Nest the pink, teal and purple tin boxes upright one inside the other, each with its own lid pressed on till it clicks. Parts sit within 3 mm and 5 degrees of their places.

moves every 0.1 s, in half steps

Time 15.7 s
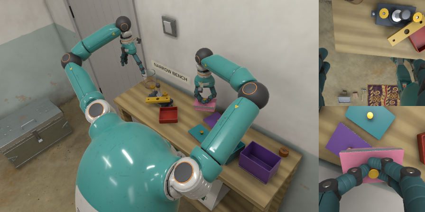C542 R531696470501600498404502529001t500489644i512502644m488513646e560636402 L445672524500600500572500431126t500575645i512426647m488426647e380642500

R527504434499464501500
R527506434499462501500
R527506434499462501500
R525508436499462501500
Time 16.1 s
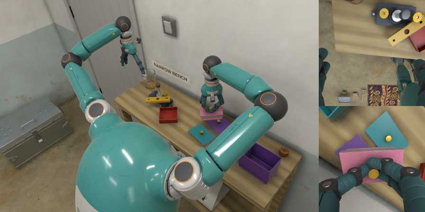C542 R536697456501600498400501502001t500489644i512502644m488513646e570637390 L445672524500600500572500431126t500575645i512426647m488426647e379642500

R525508436501462501500
R527508434501462501500
R527508434499464501500
R527508434499464501500
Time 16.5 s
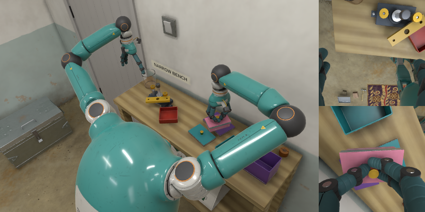C542 R542699442500600499403500474001t500489644i512502644m488513646e576639376 L445672524500600500572500431126t500575645i512426647m488426647e379642500

R527508437499462501500
R528508436500462500500
R527510434499464501500
R521508443499476501500t500504498m500491496e507504438
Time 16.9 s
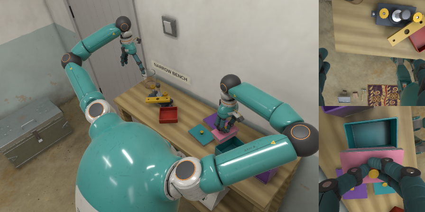C542 R547701428499600499414499448001t500489644i512502644m488513646e580642360 L445672524500600500572500431126t500575645i512426647m488426647e379642500

R516504457500488500500
R509502479500496500500
hold
R500500500
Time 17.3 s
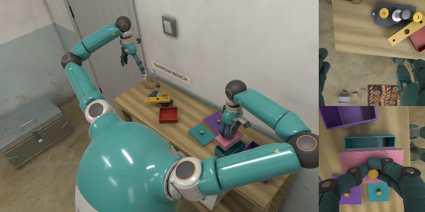C542 R549702422499600499417498444001t500489644i512502644m488512646e580642354 L445672524500600500572500431126t500575645i512426647m488426647e379642500

hold
R501500499
R506510497499500501500
R508520494496502504500
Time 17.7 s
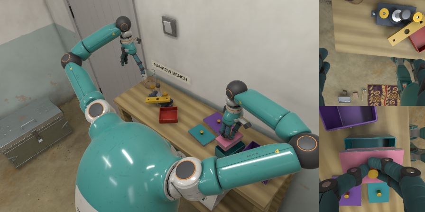C542 R550703421498600498417497444001t500489644i512502644m488512646e581642353 L445672524500600500572500431126t500575645i512426647m488426647e379642500

R508526494
R506526497
R503532497497500500500
R501540499
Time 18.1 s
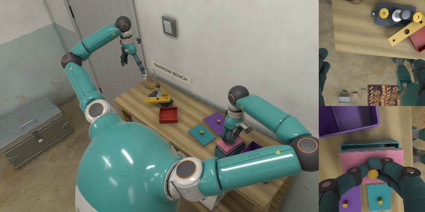C542 R551709420497600496417495444001t500489644i512502644m488512646e581645353 L445672524500600500572500431126t500575645i512426647m488426647e379642500

R501544501500500500500
R499544501
R499540499
R500532500
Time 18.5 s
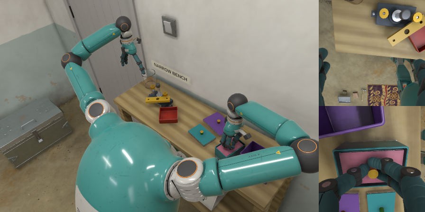C542 R551718420497600496417495444001t500489644i512502644m488512646e583649354 L445672524500600500572500431126t500575645i512426647m488426647e379642500

R500524500
R500518500
R500512500
R500506500
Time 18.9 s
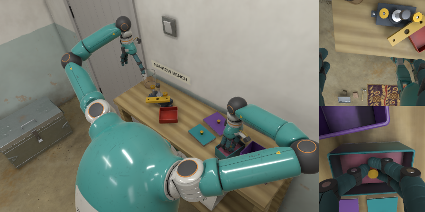C542 R551722420497600496417495444001t500489644i512502644m488512646e583651355 L445672524500600500572500431126t500575645i512426647m488426647e379642500

hold
hold
R499500499500506500500t500502499m500495498e499492499
R499498499500510500500t500501500m500500501
R500496500500512500500t500499500i500502500m500502500
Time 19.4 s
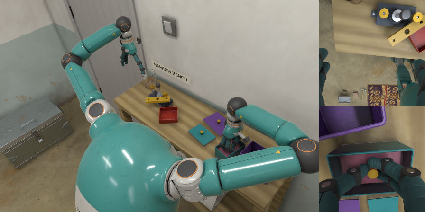C542 R551722420496600496415495447002t500488644i512502644m488513646e583650355 L445673524500600500572500431126t500575645i512426647m488426647e380642500

R500496500500512500500t500497500i500503500m500503500
R501496499500510500500t500496499i500505500m500504499
R500492500500506500500t500493500i500512501m500506500
R500478500t500494501i500513502m500506500
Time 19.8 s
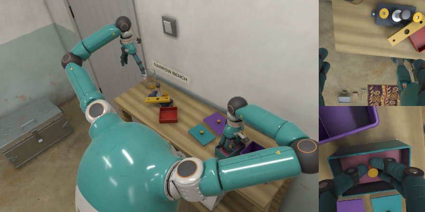C542 R551721420496600497412495454011t500484644i512507644m488517646e583650354 L445672524500600500572500431126t500575645i512426647m488426647e380642500

R500462500501500499500i500511502m500503500
R500448500504500496500i500507502
R499448499506500494500m500499500
R499466499504500496500
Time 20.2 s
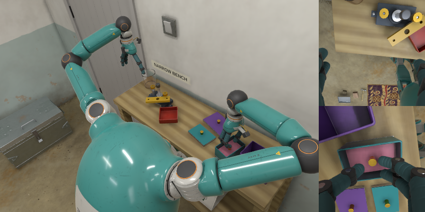C542 R551711420499600499411499454022t500480645i512518646m488520646e582646352 L445672524500600500572500431126t500575645i512426647m488426647e380642500

hold
Ri500501500
hold
R499500501500502500500
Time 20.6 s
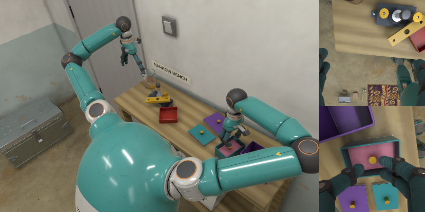C542 R551709420500600500411500454022t500480645i512519646m488519646e581645352 L445672524500600500572500431126t500575645i512426647m488426647e380642500

R490492510500510500500
R481486520500520500500
R475486526500530500500
R475490526500536500500e493484537
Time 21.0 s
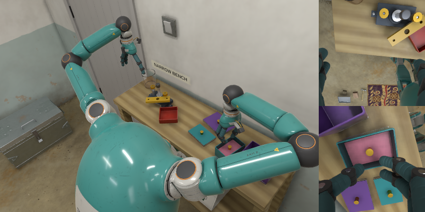C542 R548707424500600500406500466022t500480645i512519646m488519646e581644357 L445672524500600500572500431126t500575645i512426647m488426647e380642500

R477494528500538500500
R477496528500538500500
R475502526500538500500
R475504526500538500500
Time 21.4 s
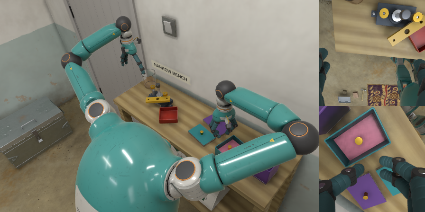C542 R542706430500600500400500494022t500480645i512519646m488519646e580641365 L445672524500600500572500431126t500575645i512426647m488426647e380642500

R475508526500538500500
R475508526500540500500
R475508526500540500500
R477510528500538500500
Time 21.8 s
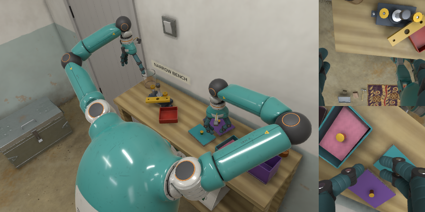C542 R537708435501600499403501523022t500480645i512519646m488519646e578641373 L445672524500600500572500431126t500575645i512426647m488426647e380642500

R477510528500538500500e487492537
R475510526500538500500e487490534
R475510526500538500500
R477512525501538501500
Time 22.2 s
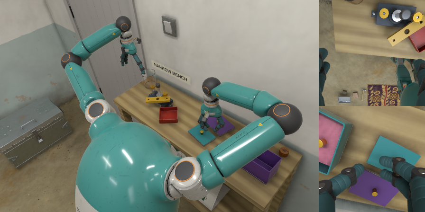C542 R532710441501600499413501549022t500480645i512519646m488519646e575639381 L445672524500600500572500431126t500575645i512426647m488426647e380642500

R481510520503532500500
R483508517500526500500e477472522 Le499500499
R482508516499522501500e451424520
R479508519500526500500e414382524
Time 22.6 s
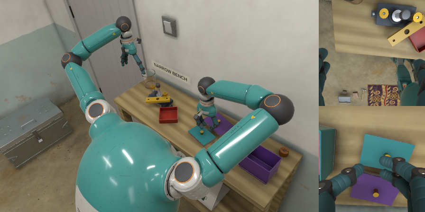C542 R528713445500600499425501567022t500480645i512519646m488519646e569632387 L446672524500600500572500431126t500575645i512426647m488426647e380642500

R478508520500532500500e388378531
R479508525500532500500e391408534
R481510526501526499500e410446536
R486508520501518499500e443472526
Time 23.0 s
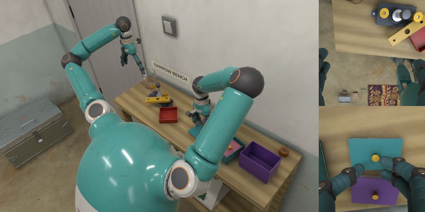C542 R524715450501600499441501581022t500480645i512519646m488519646e547612394 L445672524500600500572500431126t500575645i512426647m488426647e380642500

Re476488511
hold
R500500500
hold
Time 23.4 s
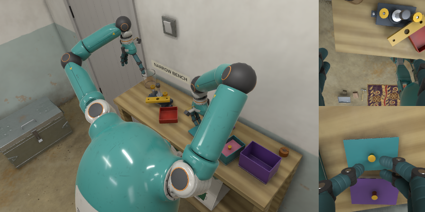C542 R523715451501600499444501583022t500480645i512519646m488519646e544611396 L445672524500600500572500431126t500575645i512426647m488426647e379641499

R499508499
R500524497500500503500
R500538497e495510517
R500542497e486510523
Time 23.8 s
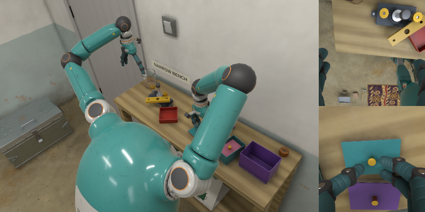C542 R523720451500600499444501583022t500480645i512519646m488519646e544613398 L445672524500600500572500431126t500575645i512426647m488426647e379641499

R499536499e485508522
R500530500e491510519
R500522500
R500514500
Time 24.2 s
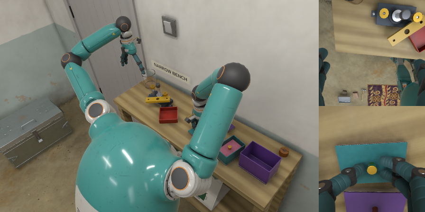C542 R523726451500600499444501583022t500480645i512519646m488519646e542614402 L445672524500600500572500431126t500575645i512426647m488426647e379642500

R500508500
hold
hold
hold
R500502500t500504500i500496500m500496500
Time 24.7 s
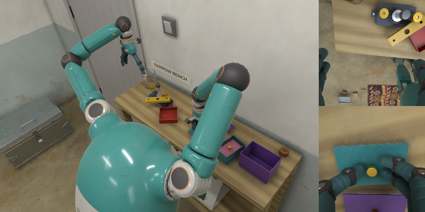C542 R523727451500600499444501583022t500480645i512519646m488519646e541615402 L445672524500600500572500431126t500575645i512426647m488426647e379642500

hold
R501502499t500504500i500496500
Rt500504500i500496500m500496500
Rt500504500i500496500
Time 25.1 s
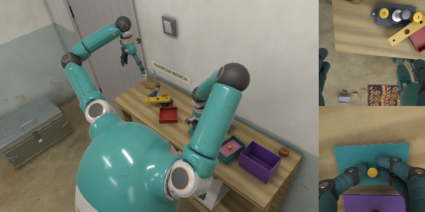C542 R523728451500600499444501583013t500485645i512514646m488515646e541615402 L445672524500600500572500431126t500575645i512426647m488426647e379642500

Rt500504500i500496500m500496500
Rt500499500i500495500m500501500
hold
Ri500495500
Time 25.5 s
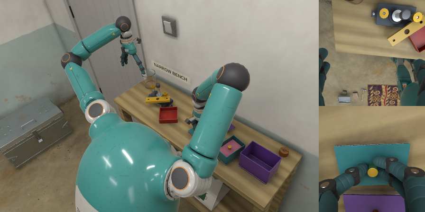C542 R523728451500600499444501583011t500485645i512510646m488515646e541615402 L445672524500600500572500431126t500575645i512426647m488426647e379642500

Ri500495500
Ri500495500
Rt500502500i500499500m500499500
Rt500506498i500498498m500496499
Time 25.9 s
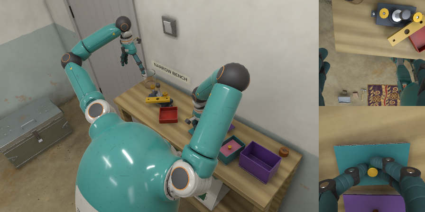C542 R523728451500600499444501583008t500485645i512506646m488515646e541615402 L445672524500600500572500431126t500575645i512426647m488426647e379642500

Rt500505500i500499500m500496500
Rt500499500i500500501m500501500
Rt500501499i500498500m500498499
Rt500505498i500496498m500495498
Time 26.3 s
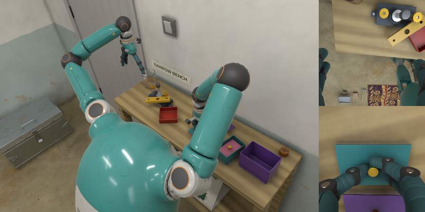C542 R523728451500600499444500583006t500486645i512504646m488515646e541615402 L445672524500600500572500431126t500575645i512426647m488426647e379642500

R500498500t500508497i500494497m500493498
R500480500499496499500
R500462500500490500500m500493498
R501454499500478500500m500492497
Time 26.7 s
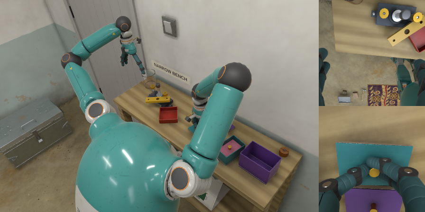C542 R523723451500600499440501580001t500489644i512500644m488515646e542613400 L445672524500600500572500431126t500575645i512426647m488426647e379642500

R501454496500468500500
R504456496501464501500
R506458494501462501500
R506458494500462500500
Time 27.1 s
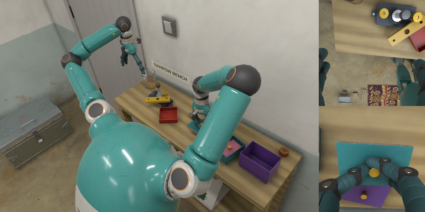C542 R524713450500600500421500561001t500489644i512500644m488514646e546611393 L445672524500600500572500431126t500575645i512426647m488426647e379642500

R506458494500462500500
R506458494500462503500e535510472
R508460491500462503500e539514471
R515464487500462500500e532510469
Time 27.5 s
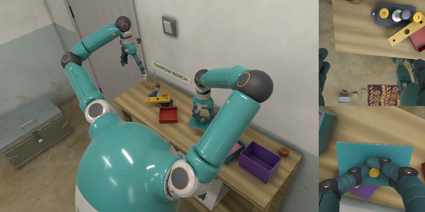C542 R525704448498600500407499536001t500489644i512500644m488514646e552612387 L445672524500600500572500431126t500575645i512426647m488426647e379642499

R519468483500462500500e525504468
R522478477500464500500
R526488472501464501500
R530500471500462500500
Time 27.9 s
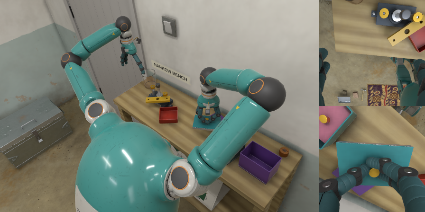C542 R530700443498600500400498510001t500489644i512500644m488514646e558614380 L445672524500600500572500431126t500575645i512426647m488426647e379641499

R530504471500462500500
R530506471500462500500
R529506470499462501500
R529506470499464501500
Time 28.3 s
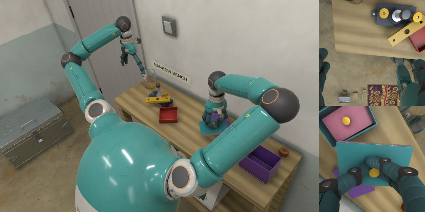C542 R537701436497600499402497481001t500489644i512500644m488514646e564617372 L445672524500600500572500431126t500575645i512426647m488426647e379641499

R530508471501464501500
R530508471501462501500
R529508472500462500500
R528508471500462500500
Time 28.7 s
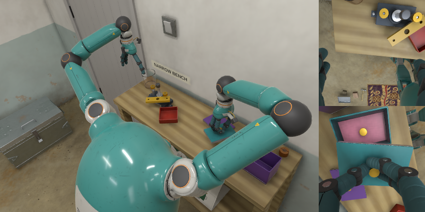C542 R543703430497600499411497455001t500489644i512500644m488514646e569622364 L445672524500600500572500431126t500575645i512426647m488426647e379641499

R529508472500464500500
R529510470500472500500
R525508474500482500500e508510469
R515504484500490500500e502502480
